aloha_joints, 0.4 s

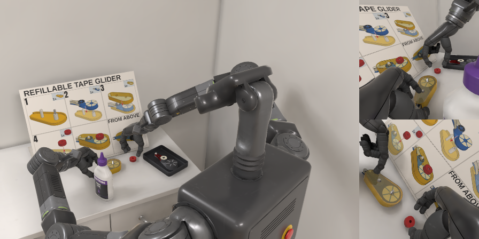R joints 109 38 -124 95 -114 42 -117, 573 -175 44, 0 0 -100, 98 18 0, 35, tips 15 22 124, 24 72 125, 6 72 125, -10 40 66, -22 39 60. L joints 59 11 -37 55 89 -70 -28, 578 -16 41, -28 -50 -82, -59 76 -26, 18, tips 15 -23 124, 15 -70 125, 6 -44 74, -10 -40 66, -21 -39 60. Torso joints 309. Camera -331 612 894, 56 -65 -51, -73 -68 5
[1.021, 0.186, -0.644, 0.958, 1.552, -1.214, -0.483, 0.19, 0.015, -0.023, 0.124, 0.015, -0.070, 0.125, 0.006, -0.044, 0.074, -0.010, -0.040, 0.066, -0.021, -0.039, 0.060, 1.901, 0.660, -2.162, 1.664, -1.983, 0.738, -2.048, 0.36, 0.015, 0.022, 0.124, 0.024, 0.072, 0.125, 0.006, 0.072, 0.125, -0.010, 0.040, 0.066, -0.022, 0.039, 0.060, 0.309]

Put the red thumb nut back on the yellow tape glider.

[1.021, 0.185, -0.644, 0.958, 1.552, -1.214, -0.483, 0.19, 0.015, -0.023, 0.125, 0.015, -0.070, 0.126, 0.005, -0.044, 0.074, -0.010, -0.040, 0.066, -0.022, -0.039, 0.060, 1.864, 0.654, -2.165, 1.657, -2.031, 0.723, -2.012, 0.36, 0.015, 0.022, 0.124, 0.023, 0.071, 0.125, 0.006, 0.072, 0.125, -0.010, 0.041, 0.066, -0.021, 0.040, 0.060, 0.309]
